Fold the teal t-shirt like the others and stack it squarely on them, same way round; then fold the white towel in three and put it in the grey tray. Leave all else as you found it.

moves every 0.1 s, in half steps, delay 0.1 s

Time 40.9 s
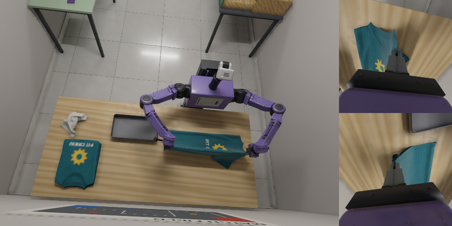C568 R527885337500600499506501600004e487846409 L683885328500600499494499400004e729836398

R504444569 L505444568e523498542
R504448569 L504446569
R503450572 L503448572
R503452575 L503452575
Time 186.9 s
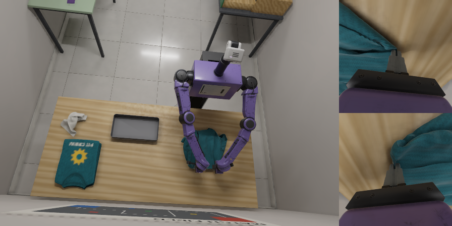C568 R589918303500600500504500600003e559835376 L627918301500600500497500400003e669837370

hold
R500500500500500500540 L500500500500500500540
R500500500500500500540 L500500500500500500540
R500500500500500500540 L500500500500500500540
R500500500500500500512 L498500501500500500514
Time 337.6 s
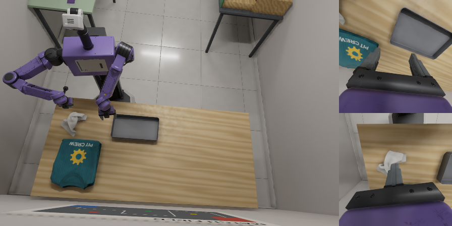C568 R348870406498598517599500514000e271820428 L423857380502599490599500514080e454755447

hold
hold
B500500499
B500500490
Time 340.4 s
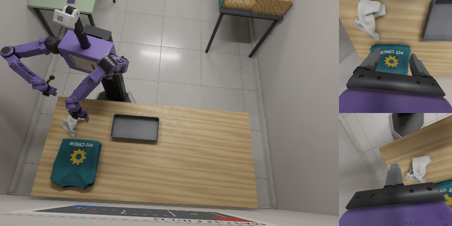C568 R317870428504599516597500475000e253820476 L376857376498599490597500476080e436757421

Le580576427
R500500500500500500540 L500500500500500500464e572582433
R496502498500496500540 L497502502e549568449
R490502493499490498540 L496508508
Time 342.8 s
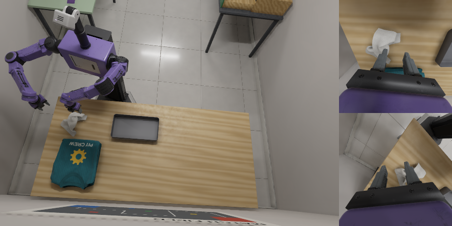C568 R299879405500600508569495572048e256830473 L356884402500600500597500476044e425781402

R491522467495454496500 L468542531
R492522469493454498500 L473542527
R493520470494454499500 L477540522
R494520472494452499500 L480540520
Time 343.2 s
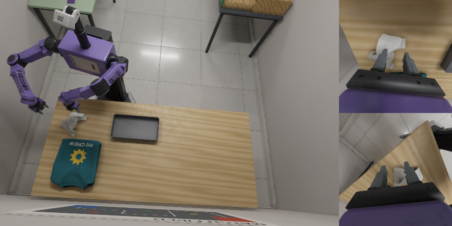C568 R297882400500600505549495587048e258834471 L351891406500600500597500476044e418785402

R496518471497452500500e515524484 L481540519
R499518471497452500500 L483540517
R500520473497454500500 L485538516e473530500
R503518473497454500500 L483538515e479536495
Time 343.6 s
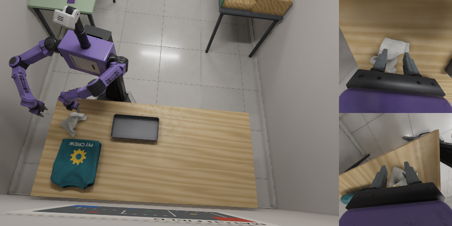C568 R296885396500600503525497597048e259837469 L348897409500600500597500476044e412789403

R504520475497454500500 L485536513e484536495
R505518476497454500500 L487536512
R505516479497456500500 L490534510
R506516481497460500500 L492530506500500500500
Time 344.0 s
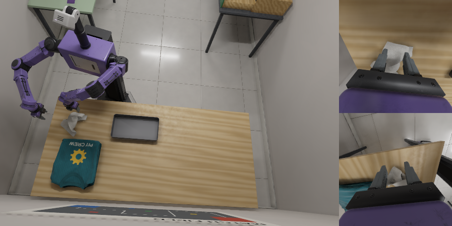C568 R297888391500600502500498600048e262840466 L346903412500600500597500476044e409794403

R504512485497468500500 L496526505
R503510488497476500500 L497518502
hold
hold
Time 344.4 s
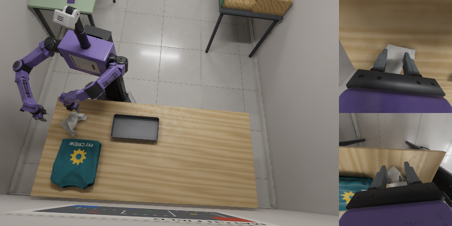C568 R297890389500600501481499598048e263842465 L345908412500600500597500476044e407797403

R502500499
Re503508500
hold
hold
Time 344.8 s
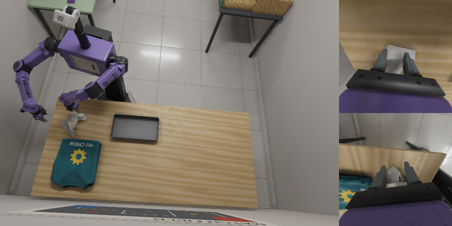C568 R298891388500600500478500598048e264842465 L344908413500600500597500476044e406797403

L500500500
R500500500500498500500 L500502500
L500506500500502500500
L497514500
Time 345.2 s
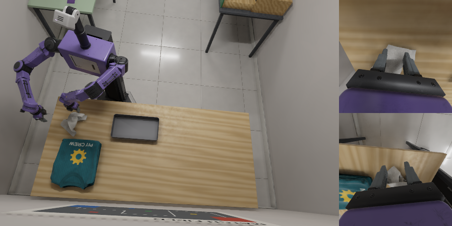C568 R298891388500600500478500598048e264843465 L344908413500600500597500476044e407797403

R500500500500500500500 L496526498500504500500
L495538496500506500500
L495548496500508500500e488544497
L495556496500508500500
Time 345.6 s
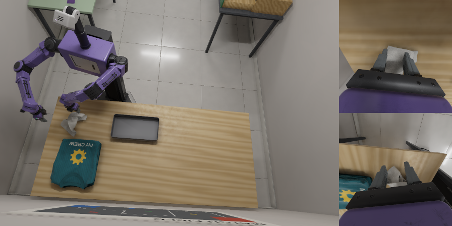C568 R298891388500600500478500597048e264843465 L344912412500600500596500474044e405800403

L496556498
L499554498
L500544500
L500534500
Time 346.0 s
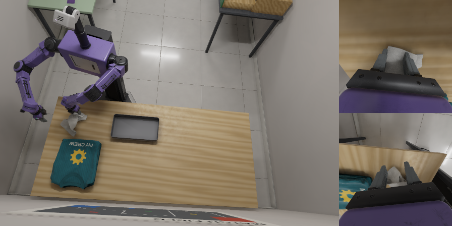C568 R298891388500600500478500597048e264843465 L343921412500600500596500471044e403807403

L501524502
L501522502
hold
hold
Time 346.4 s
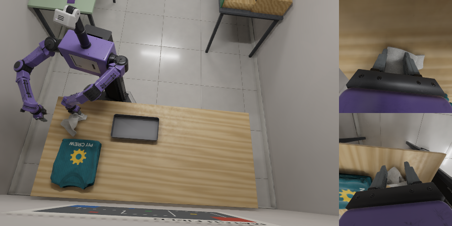C568 R298891389500600500478500597048e264843465 L343922412501600498596499471044e402808404

hold
hold
hold
L501514502505500504495
L501508502
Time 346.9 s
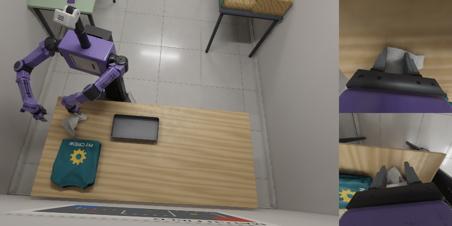C568 R298891389500600500478500597048e264843465 L343922412501600498596498471044e401808404

L498500504505502504500
L499492506505504504500
L500490507505506504500
R500500500 L501492512504508502500e516498491
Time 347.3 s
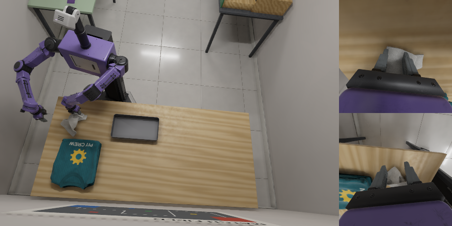C568 R298891388500600500478500597048e264843465 L344921412501600498595498470040e402807404

L505498516502512503500
L507506520501514502500
L505514516
L503520510
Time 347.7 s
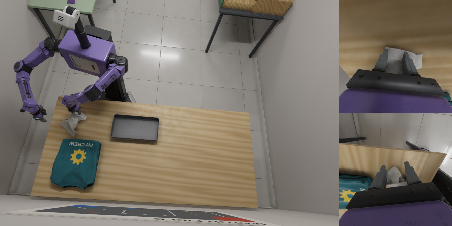C568 R298891388500600500478500597048e264843465 L344921414500600500594500465039e403807403

L501520504
L501520502
hold
hold
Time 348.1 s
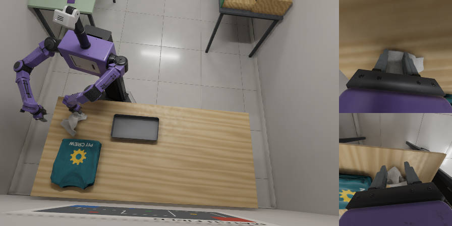C568 R298891388500600500478500597048e264843465 L344923415500600499593500463039e402808403

hold
hold
L502510499503500500497
hold
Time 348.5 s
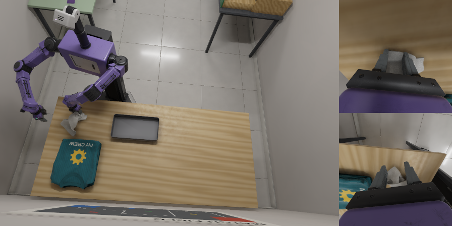C568 R298891389500600500478500597048e264843465 L344923415500600499593499463037e402808404

L500510500503500500497
hold
L498510501501500502497
hold
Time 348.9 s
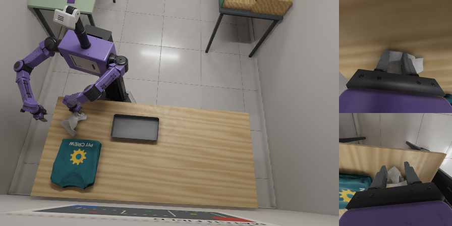C568 R298891389500600500478500597048e264843465 L345923415501600499593499463032e402809404

L498508501502500503497
hold
L498508501504500502497
hold
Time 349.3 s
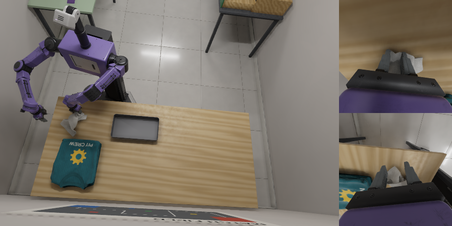C568 R298891388500600500478500597048e264843465 L345923415500600499593499463030e402808404

L498510501503500500497
hold
L498510501501502502497
hold
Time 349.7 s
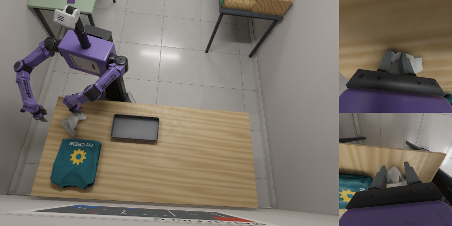C568 R298891388500600500478500597048e264843465 L345923415501600499593499463024e402809403

L498508501501500502497
L498508501503500500500
L497508502503500500497
hold
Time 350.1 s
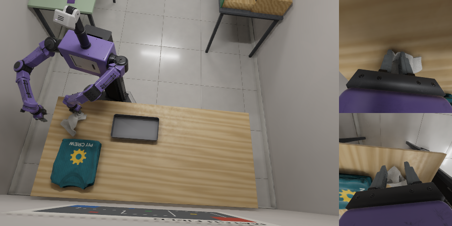C568 R298891388500600500478500597048e264843465 L345923415501600499593499462020e402808404

L497508502504500502497
hold
L498510501502500503497
hold
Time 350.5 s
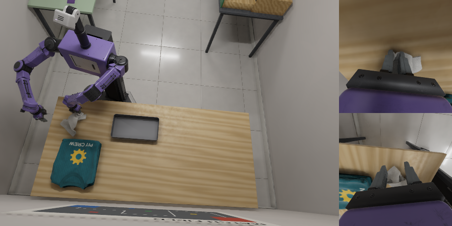C568 R298891388500600500478500597048e264843465 L345923415501600499593499462016e402808404

L498510501501500502497
hold
L498508501503500500497
hold
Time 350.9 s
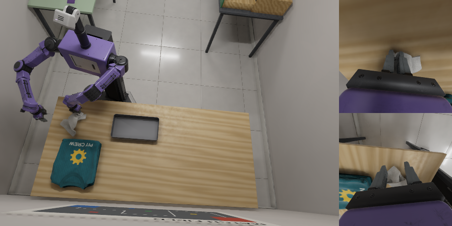C568 R298891389500600500478500597048e264843465 L345923415500600499593499463013e402808404

L498508501503500500497
hold
L498510501503500500497
hold
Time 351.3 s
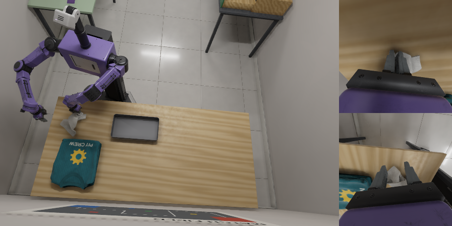C568 R298891388500600500478500597048e264843465 L345923415500600499593499463009e402808404

hold
hold
R499502498500500500497 L498498501501500502495
R499502496500498500497 L498486501501500502495
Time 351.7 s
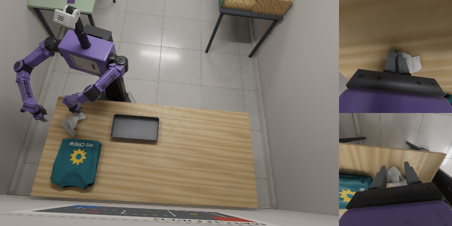C568 R298891389500600500478500597045e264843465 L345923415500600499593499463005e402808403

R502500493500496500500 L500466497e517478493
R506500491500494500500 L504446495
R512498489500492500500 L510430493
R519500486500490500500 L515424494500502500490
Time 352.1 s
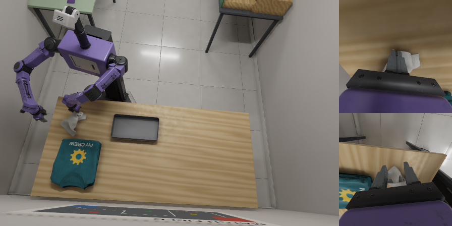C568 R298891387500600500476500597045e264843464 L345918414500600500593500463004e403806403

R529500482500484500500 L524422495500504500500
R540500476500478500500 L532424494502506499500e549444492
R555500470500470500500 L550428493502508499500e562444490
R570500466500468500500 L564432493502510499500e573446489
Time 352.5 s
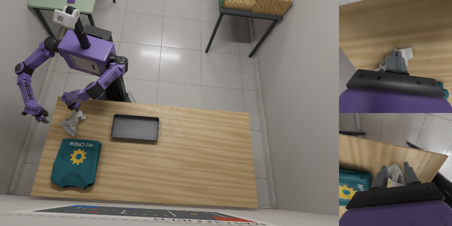C568 R302891385500600500467500595045e267843461 L348906414499600500592500461004e409796402

R583500464500466500500 L576440492500510500500e579448489
R587500466500466500500 L583452491499510498500e580454491
R585500470498464501500 L586470492500512497500
R580502474498464501500e554514458 L587486494500514497500
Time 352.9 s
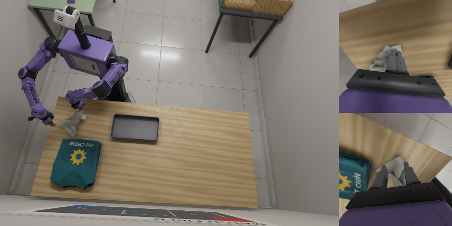C568 R315891379500600501451499587045e273845453 L359897412499600500590501456004e421788400

R577504476497462500500 L585496495502516499500
R573508479499462498500 L586504499500516500500
R569510482500464500500 L583508499500514500500
R561510485500468500500 L577512503500512500500e560494498
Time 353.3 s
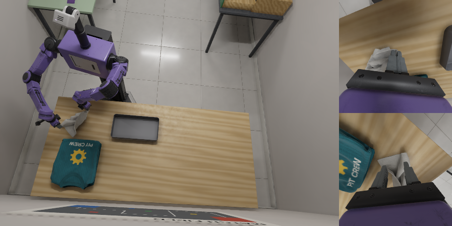C568 R326892375500600500434500575045e281847447 L373896411499600500586501449004e432784399

R549510489500474500500 L564512503499510498500e549502496
R536506491499482498500 L548510502500508497500e538504497
R521504495499488498500 L528508502
R510502497 L516504501
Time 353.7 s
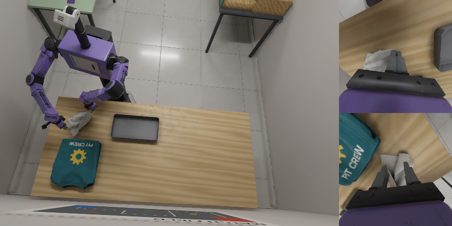C568 R334893373500600500425500566045e287847443 L383898411500600500583500445004e441784399

L504502502500502500500
R501500502500500500500
R501500502 L500500500
hold
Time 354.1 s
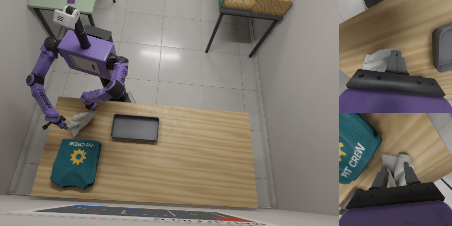C568 R335893373500600500423500564045e288847442 L384898412500600500583500444004e442784399

R502502499500500500496
R503508498500504500500
R508516497500508500500e513512501
R514530495500514500500
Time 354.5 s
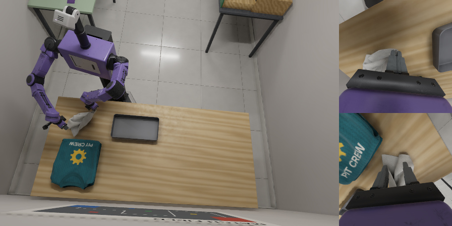C568 R335894373500600500424500565041e288847442 L384898411500600500583500444004e442784399

R521544492500520500500
R525556490500526500500
R526566488498530501500e533524498
R525572490498532501500e534528500
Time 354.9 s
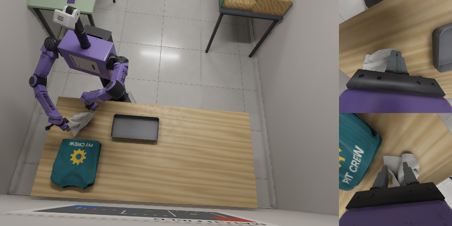C568 R338900372500600501431500573041e292850442 L384898411500600500583500444004e442784399

R523576491498530501500e534528502
R519578491500524500500e534526502
R514578492500518500500e531522502
R508574494500512500500e527520503
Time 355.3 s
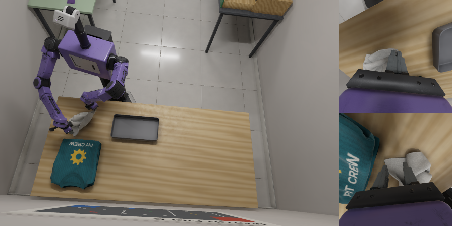C568 R341912370500600501443499582041e297854442 L384898411500600500583500444004e442784399

R505566496e521518505
R502554499497504500500e515516507
R500540500
R500524500
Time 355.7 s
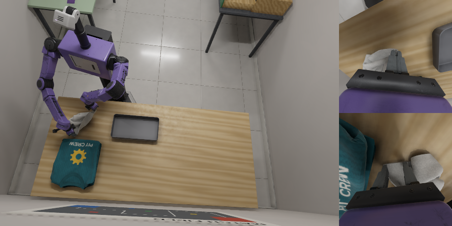C568 R342922370500600501447499585041e301857442 L384898411500600500583500444004e442784399

hold
R501506502500500500500
hold
hold
hold
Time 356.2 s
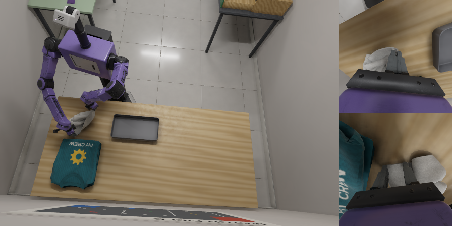C568 R342924369500600500447500585041e302857442 L384898412500600500583500444004e442784399

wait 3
R500506500500500500497
hold
R500506500500500500497
hold
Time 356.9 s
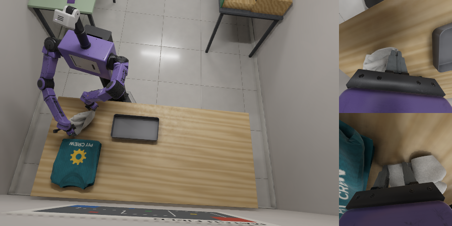C568 R342924369500600500447500585036e302857442 L384898412500600500583500444004e442784399

R498506501502500499497
hold
R498506501500500500497
hold
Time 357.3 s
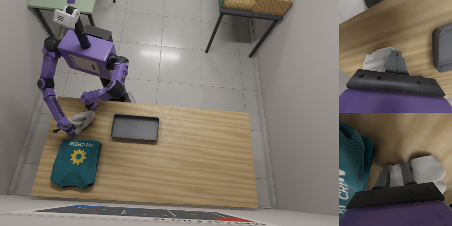C568 R342924369500600500447500585031e302857442 L384898412500600500583500444004e442784399

R500506500500500500497
hold
R500506500500500500497
hold
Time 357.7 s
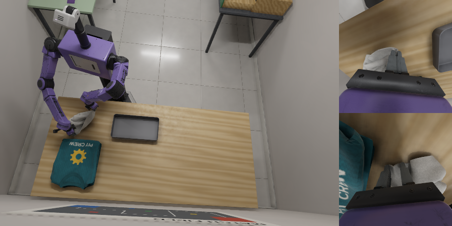C568 R342924369500600500447500585026e302857442 L384898412500600500583500444004e442784399

R501506502500500500497
hold
R500506503500500500497
hold
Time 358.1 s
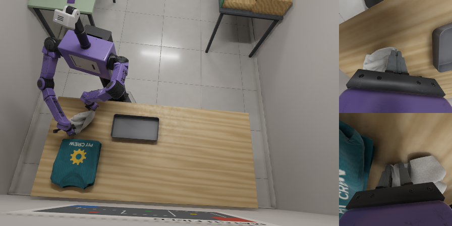C568 R342924369500600500447500585021e302857442 L384898412500600500583500444004e442784399

R498506501500500500497
hold
R500506500503500500497
hold
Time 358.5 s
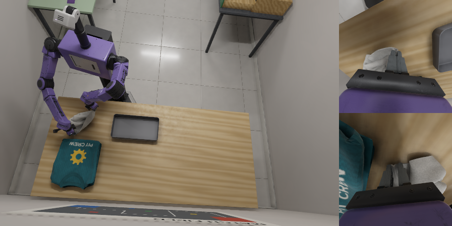C568 R342924370500600499447501585016e302857442 L384898412500600500583500444004e442784399

R500506500500500500497
R500506500500500500500
R498506501500500500497
hold
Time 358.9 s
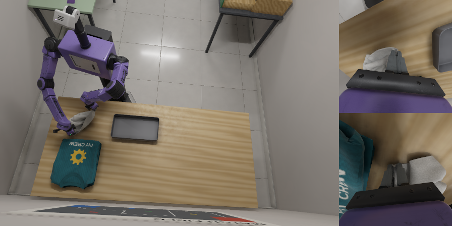C568 R342924369500600500447500585013e302857442 L384898412500600500583500444004e442784399

R498506501500500500497
hold
R498506501500500500497
hold
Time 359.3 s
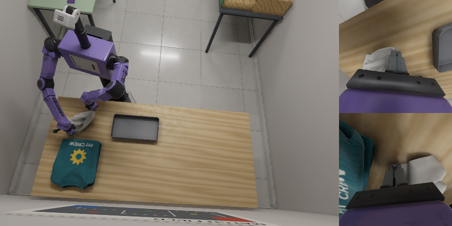C568 R342924369500600500447500585006e302857442 L384898412500600500583500444004e442784399

hold
R497494502 L502496499500504500500
R494482502500502500500 L503492498500508500500
R490460503500502500490e481494501 L505482496500514500500
R485440503500504500500e476488500 L508474494500518500500
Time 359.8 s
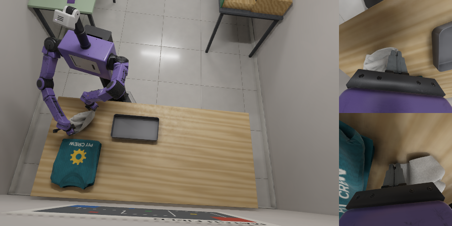C568 R342923370500600500447500585004e301857442 L384898411500600500582500442004e442784399

R482418506500504500500e470484500 L511466492500522500500
R480406507500506500500e464474499 L515458489500526500500
R477400509500510500500e460472499 L517454485499530498500
R477398509497516500500e457468499 L516448481496534498500
